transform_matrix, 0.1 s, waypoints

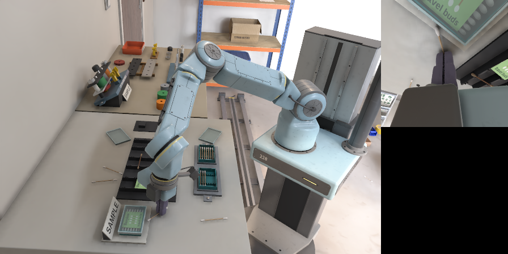R 670 -82 15, 9 0 -100, -1 -100 0, 1. Camera 1060 328 639, -64 -54 -54, -67 74 5
matrix: 0.996 -0.005 0.092 0.670 -0.005 -1.000 -0.001 -0.082 0.092 0.001 -0.996 0.015; gripper: 0.001

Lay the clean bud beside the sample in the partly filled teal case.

matrix: 0.995 0.009 0.098 0.670 0.009 -1.000 0.002 -0.083 0.098 -0.001 -0.995 0.021; gripper: 0.000
